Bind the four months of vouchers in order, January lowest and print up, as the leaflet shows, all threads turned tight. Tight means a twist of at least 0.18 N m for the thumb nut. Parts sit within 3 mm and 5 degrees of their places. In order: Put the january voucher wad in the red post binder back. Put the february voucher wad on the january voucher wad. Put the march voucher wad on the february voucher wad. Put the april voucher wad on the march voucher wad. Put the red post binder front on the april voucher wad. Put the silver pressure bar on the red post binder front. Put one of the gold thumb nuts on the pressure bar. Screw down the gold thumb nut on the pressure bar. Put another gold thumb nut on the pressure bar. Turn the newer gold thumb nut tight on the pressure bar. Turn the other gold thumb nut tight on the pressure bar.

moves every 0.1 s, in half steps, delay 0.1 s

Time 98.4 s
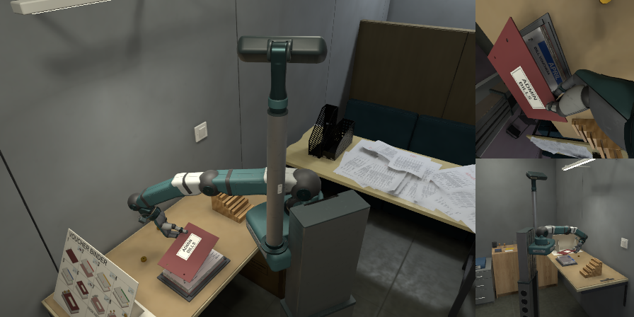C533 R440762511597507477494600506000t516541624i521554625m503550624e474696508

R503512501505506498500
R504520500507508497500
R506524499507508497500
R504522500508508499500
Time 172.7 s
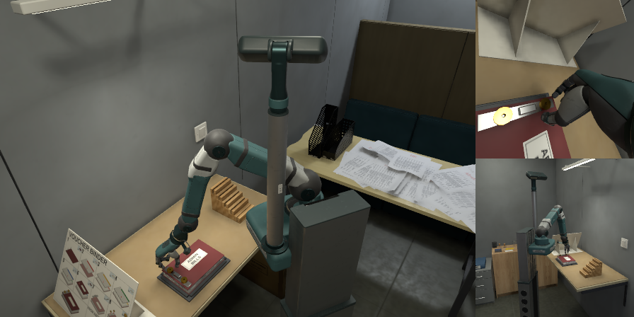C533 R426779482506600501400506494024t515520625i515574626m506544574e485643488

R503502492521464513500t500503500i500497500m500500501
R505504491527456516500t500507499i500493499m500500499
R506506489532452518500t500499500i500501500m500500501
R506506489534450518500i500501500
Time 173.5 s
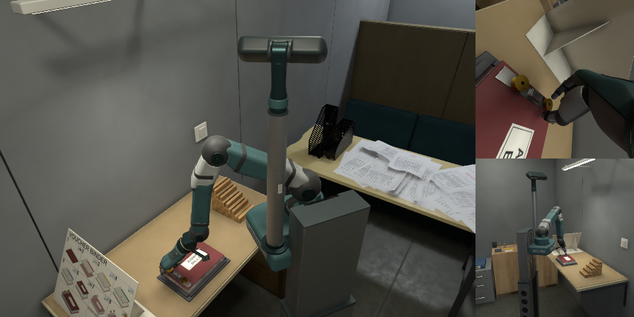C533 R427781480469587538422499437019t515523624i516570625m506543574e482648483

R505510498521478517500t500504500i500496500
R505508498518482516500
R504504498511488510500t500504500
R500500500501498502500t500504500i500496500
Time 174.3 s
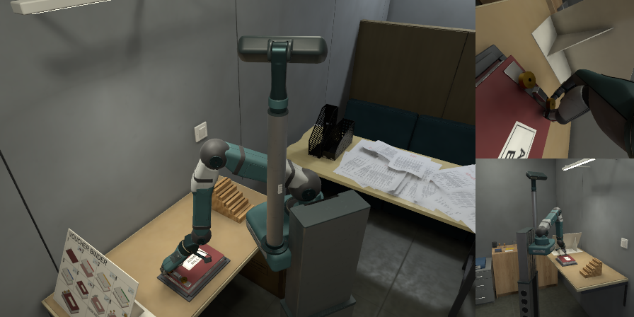C533 R426783480481593530414499449012t515527624i516564625m506543574e483647484

R496496511441580476500t501512497i501491497
R498498510443578486500t501506499i501495499m500500497
R500498509460558494500t501502500i501498500m500499500
Rt501500500i499500500m500500502
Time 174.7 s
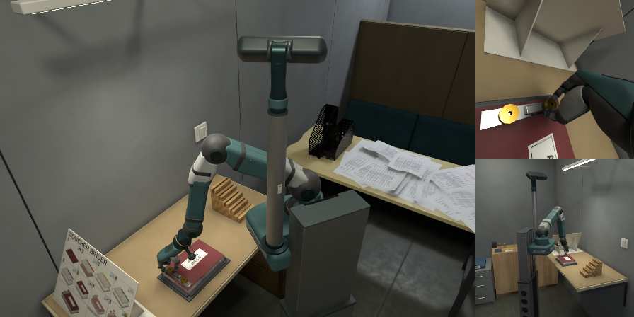C533 R426782481500600497400500500010t514528624i516564625m506543571e483646488

R500500500510486502500t501498500i499502500
R502500495536448506500t501498500
R505502491553426511500
R507502490560418521500
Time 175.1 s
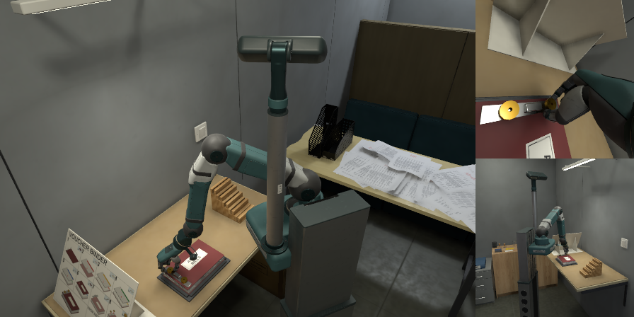C533 R427782481494599516404499471013t514526624i515566625m506544573e483646486

R508504490560422532500t501504500i500496500m500500501
R511506491561428543500i500501500
R511506495545450537500t501500500i500499500
R505502498518480516500t501504499i501495498m500500499
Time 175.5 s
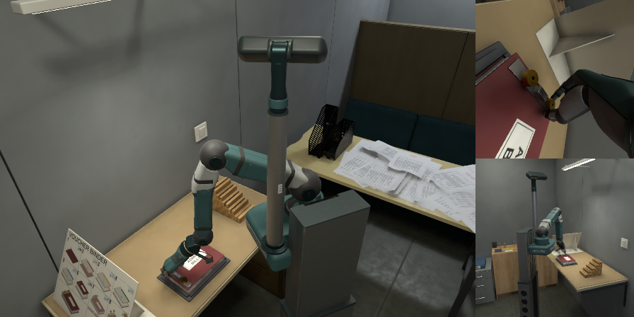C533 R427782480457580542430500429012t515528624i515566625m506544574e481651482

R496498502486514489500t501509497i502490497m500500497
R489496505461544467500t501512497i502488497
R488494508444566459500t501508499i501494499m500500497
R491494509438578464500t501509498i500493498m500500497
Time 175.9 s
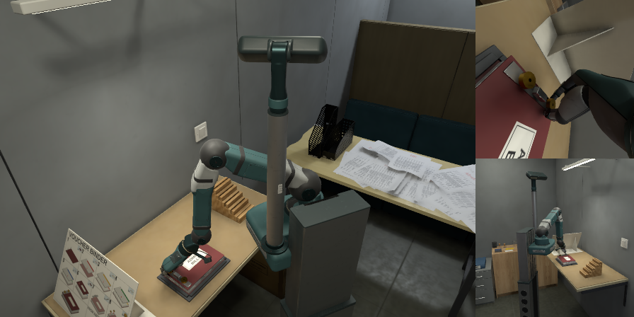C533 R427783480481593530414499449010t515529624i516564625m506544571e482648484

R494496511440582474500t501507498i500494498m500500497
R497498512443578486500t501504499i500497499m500500497
R500500509458560495500m500500497
R501500506479530498500m500500497
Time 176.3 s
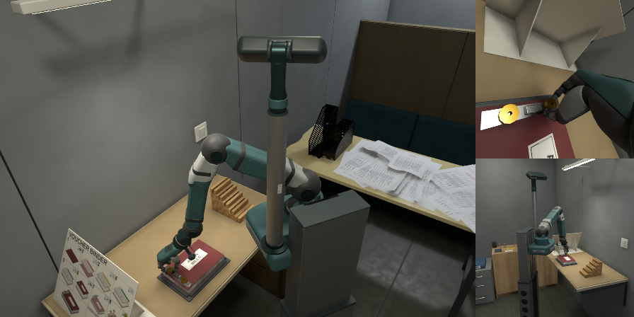C533 R426782481499600496400499500011t514528624i516564625m507544567e483646488

Rt503505499i500496499m500501498
Rt504507499i500494499m500501498
Rt504508498i500493498m500501498
R501500502502498499500t502504499i500497499m500500499
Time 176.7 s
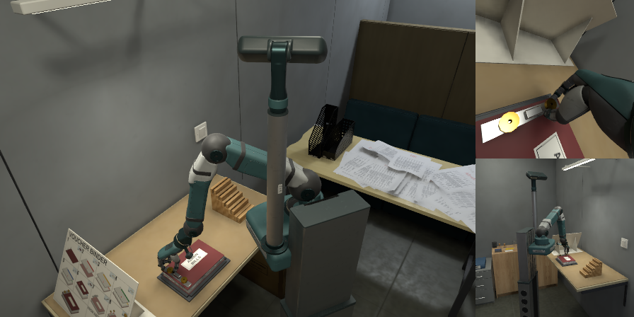C533 R426782481499600494400500504011t513528624i516564625m507545564e483646488

R500502500502496499500t499500500i501500500m500499501
R501500497516478502500t500497500i501502500
R502500495536448506500
R504502489552426514500t500498500i500502500
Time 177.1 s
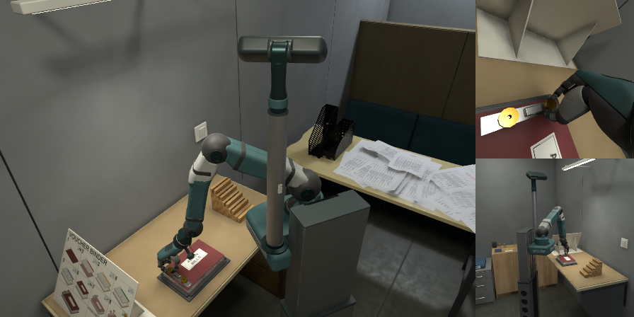C533 R426782481498600506401499485014t513526624i516566625m507544565e483646487

R506502489560418521500
R508504490560422532500t502505501i499498501m500500509
R512506492560428541500t502505500
R511506495544450535500t501506500i499497500
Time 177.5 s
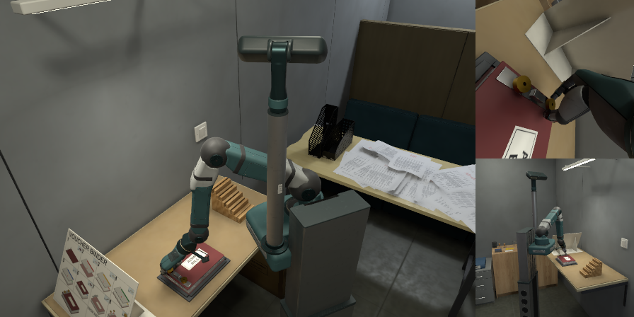C533 R427783480465585539424499435012t514528625i516566626m507543572e482650483

R505502498518480516500t501502499
R496498502487514490500t501507498i501493498m500500499
R489496505459544468500t501512497i502489497m500500497
R488494508444566459500t501514496i502487496
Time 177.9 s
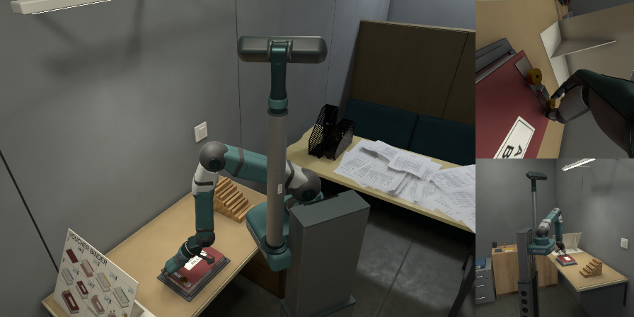C533 R427783480470588537421499438010t514529624i516564625m507544573e482649483

R491494509440578463500m500500497
R493496510441580476500m500500497
R496498511443578486500m500500497
R500498509460558494500t501507499i501494499m500500499
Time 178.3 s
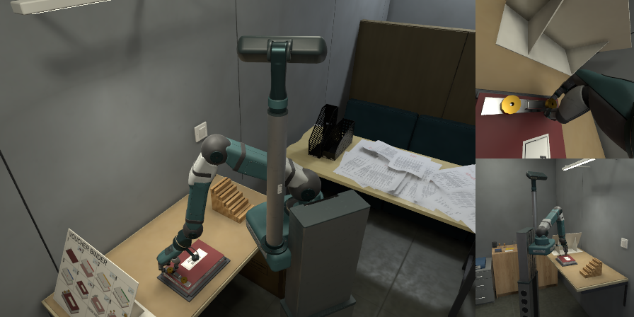C533 R426783480499600503400499490010t513529624i516564625m507544569e483646487

Rt501500500i499500500m500500502
R502500504510486502500t502498500i499502500
R501502497536450506500t503497500i500503500
R504502494553426511500i500502500
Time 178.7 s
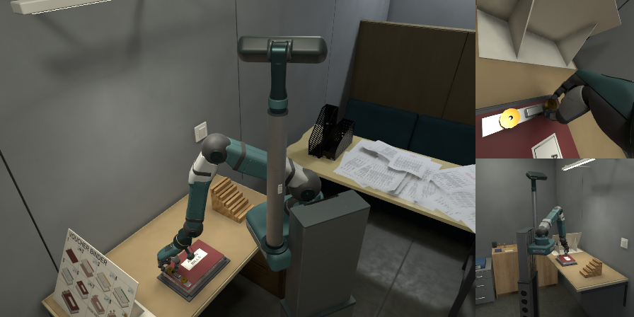C533 R426783481498600506401499486013t513527624i516566625m507544571e483647487

R507502490560418521500
R509504491560422532500t501506500i499495500m499500504
R512506492561428543500t501506500
R511506495545450537500t501501500i500495500
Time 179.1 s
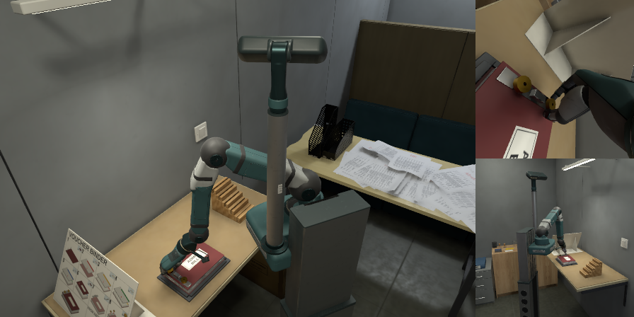C533 R427783480465585539424499435012t515528625i515565626m506544574e481650483

R505502496520480515500t500504499i501495499
R496498502488512488500t501509498i502490497m500500497
R492496506461544467500t501512497i502489496
R491494509443566460500t501508498i501494498m500500497
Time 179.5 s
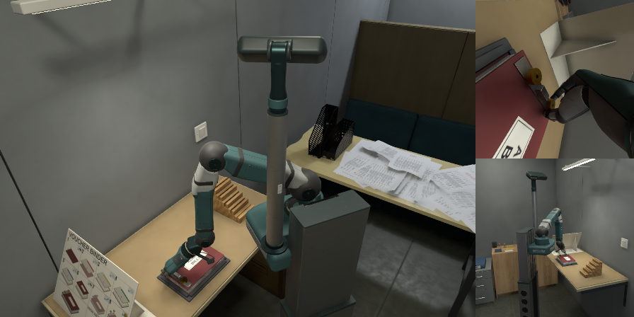C533 R427783480469588537422499438011t514528625i516564625m506544572e482649483

R491494509438578464500t501509498i501493498m500500497
R493496510441580476500i501492498m500500497
R496498511443578486500t503509498i501491498m500500497
R500498509460558494500t502505499i500496499m500500499
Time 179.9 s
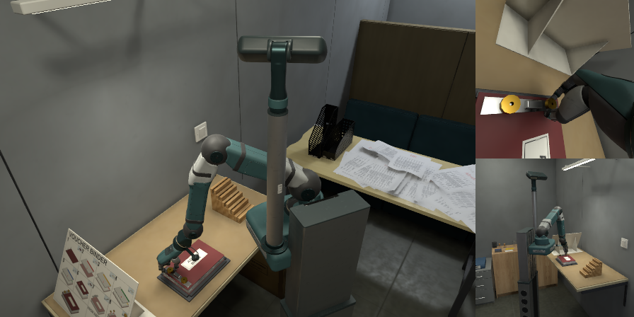C533 R426783481499600503400499490011t513528624i516564625m506544569e483647487

Rt501500500i499500500m500500502
R501500502509486500500t501498500i500502500
R501500497536448506500t502496500i500504500
R504500494554426513500
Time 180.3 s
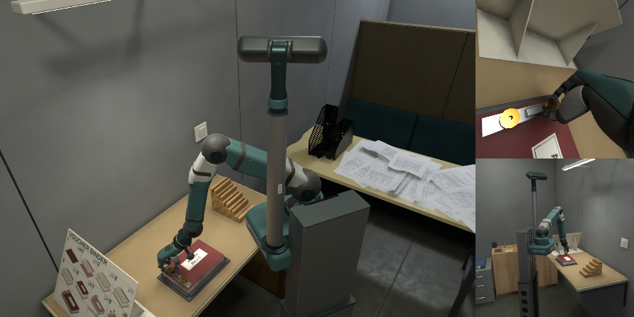C533 R426783481498600506401499486014t513526624i516566626m506544570e483646487

R507502490560418521500
R509504491560422532500t502506500i499495500m500500504
R512506492561428543500t502506500
R511506495545450537500t501505500i499494500m500500503
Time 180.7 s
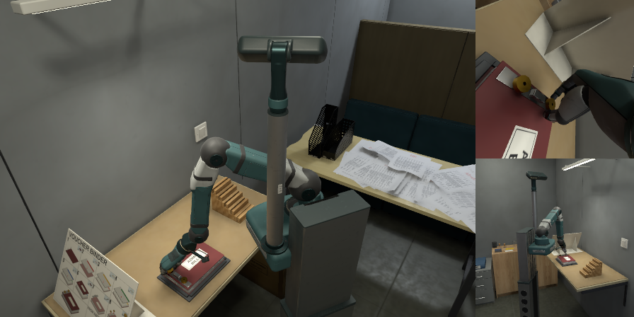C533 R427783480465585539424499435011t515528624i515565626m506544573e482650483

R505502496518480516500t500501500i500497499
R496500502487514490500t500505499i501493498m500500499
R491496504461544467500t501511497i502489496m500500497
R490494507444566459500t501514496i502487496
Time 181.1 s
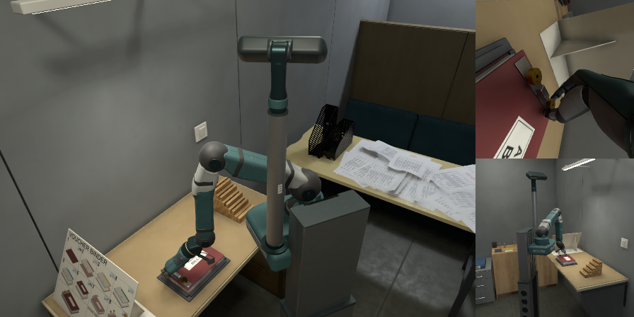C533 R427783480469588537422499438010t514529624i515563625m506544573e482649483

R492494510438578464500m500500497
R494496511440582474500t503514496m500500497
R496498511445578485500m500500497
R500500509457560493500t503513496i502487496m500500497
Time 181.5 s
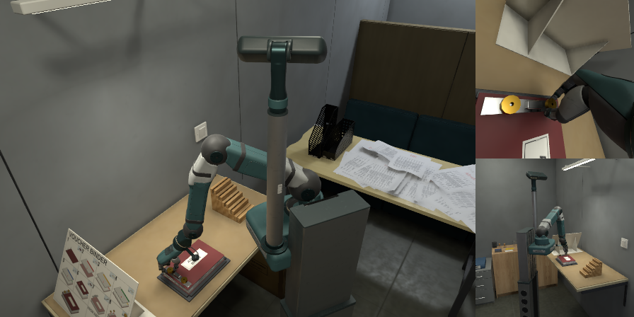C533 R426782480499600503400499490010t513529624i516563625m506544569e483646487

R501502508479532498500
Rm500500497
R502502505
Rt506514497m500500497
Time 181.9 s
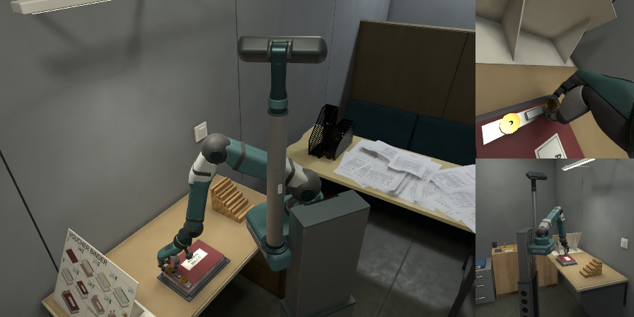C533 R426782480499600493400499504010t510529624i517563625m506544566e483647488

R502502505502498499500t506512497i501488496m500500499
R502502504504496498500t505506499i499495498m500500502
R501502502515478500500t505498500i499503500m500499508
R503502497537448503500t505496500i499505500m500500506
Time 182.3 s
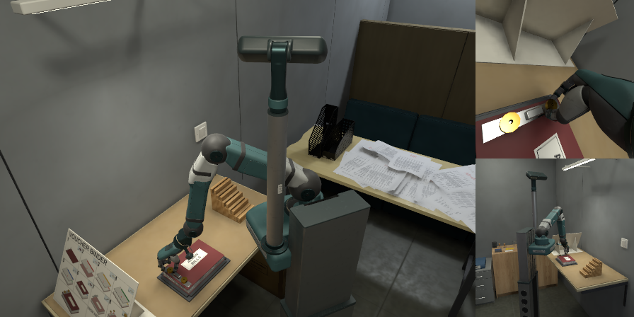C533 R426782480499600498400499498011t512528624i516564625m506544568e483647487

R504502494554426513500t504496500i499506500m500500504
R505502491560418521500t501497500m500500502
R509504491560420532500t500505500i500496500m500500503
R512506492561428543500t499505500i500496500
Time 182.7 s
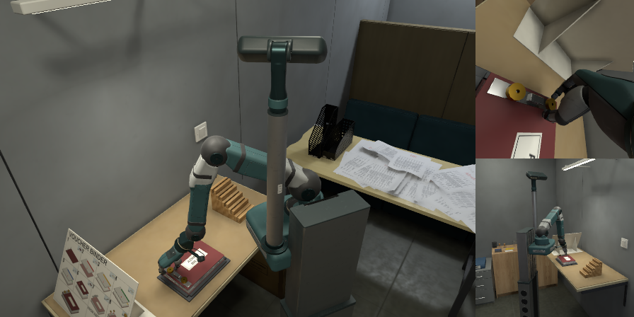C533 R427783480477591533417499445016t516525624i515569625m506543573e482648484

R511506495545450537500i500496500
R504502498518480516500t500499500
R496498502487514490500t500504499i500496499
R491494504459544468500t501509498i501492498m500500497
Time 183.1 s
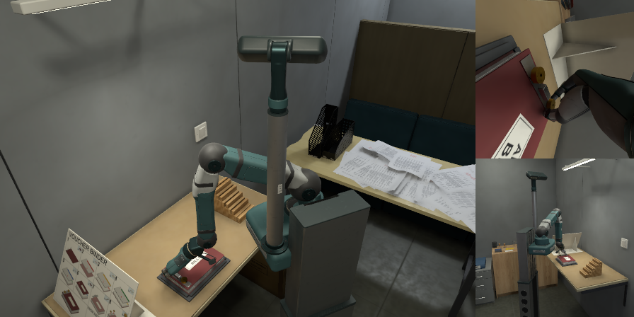C533 R427783480460582541428499431012t515527624i515565625m507544574e481651483

R488494508444566459500t501511497i501490497
R491494509440578463500t502512497i501490497m500500497
R494496511440580474500t503513497i502490497m500500497
R497498512443578486500t503510498i501492498m500500497
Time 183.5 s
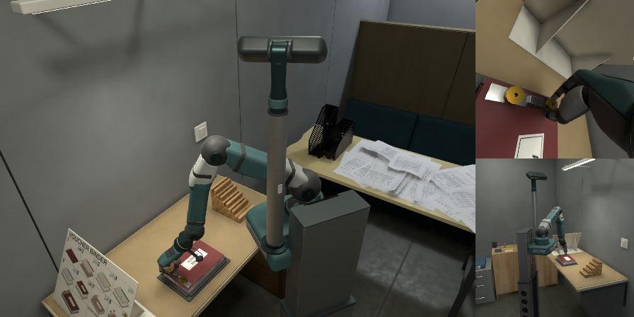C533 R426783481496599512403499476010t514528624i516564625m507544570e483647486

R500498509460560494500t501505499i500496499m500500499
R501498506481526497500t501500500i499500500m500500502
R501500502510486502500t501498500i499502500
R501500497536448506500t502498500
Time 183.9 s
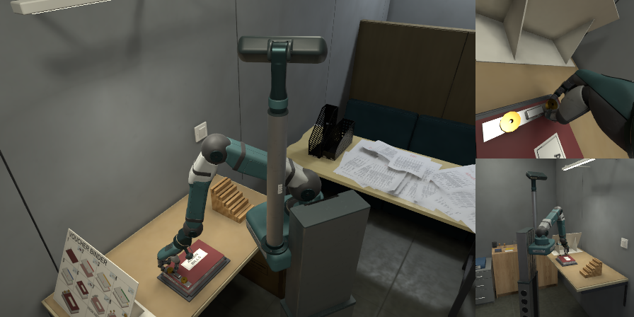C533 R426783480499600498400499497013t513527624i515566625m507544571e483647488

R504500494554426513500
R507502490560418521500
R511504491560422532500t501505500i500496500m500500503
R512506492559428544500
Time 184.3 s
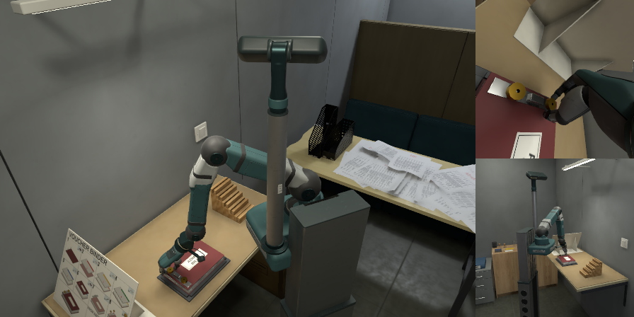C533 R427783480477591533417499445013t514527624i515566625m507544572e482648484

R511506495545450537500t501505500i500496500
R503502497520480515500t501502499i501498499
R496500502488514488500t500507498i501493498m500500499
R491496504461544467500t501512497i502489497m500500497
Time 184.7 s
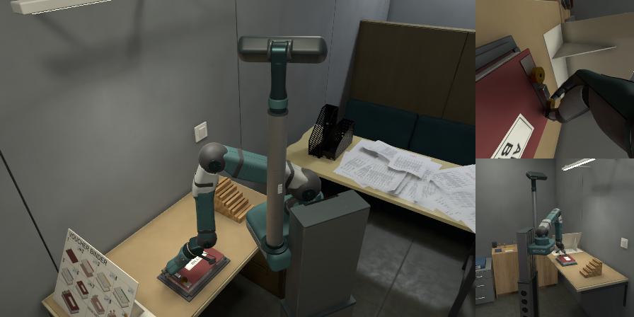C533 R427783480460582541428500431011t515528624i515564625m507544574e481651483

R490494507444566459500t501513497i502488497
R491494509438578464500m500500497
R492496510441582476500t503513497m500500497
R497498512443578486500m500500497
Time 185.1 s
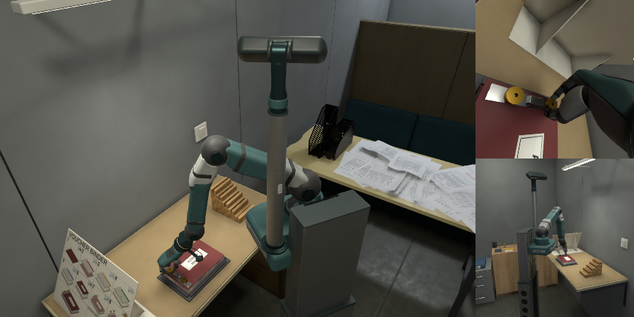C533 R426783480496599512403499477009t512529624i516563625m507544570e483647486

R500500511457560493500m500500497
R501500506479530498500
Rt507513496m500500497
hold
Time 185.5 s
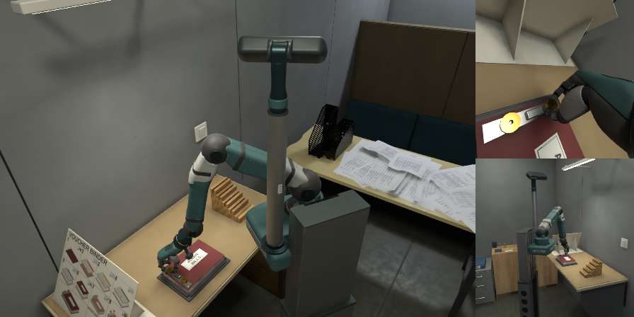C533 R426782480499600494400500504009t510530624i517563625m507544566e483647488

Rt509513497m500500497
hold
R501502506
R500502509t510513497m500501499
R500502509499502498500
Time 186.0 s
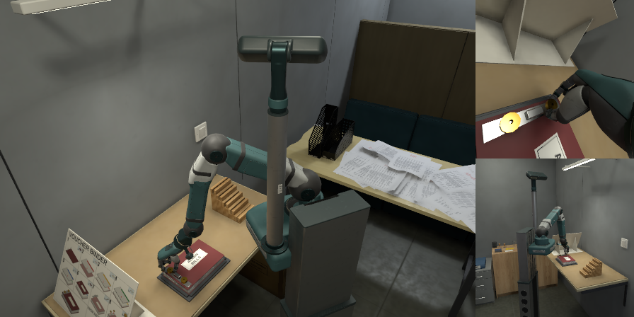C533 R426783480499600494400499503009t511529624i517563625m507544563e483647488

hold
R501502508t505513497
hold
Rt505511497i500490497
Rt503505499i500495499
Rt500499500i500501500
Rt500497500i500503500
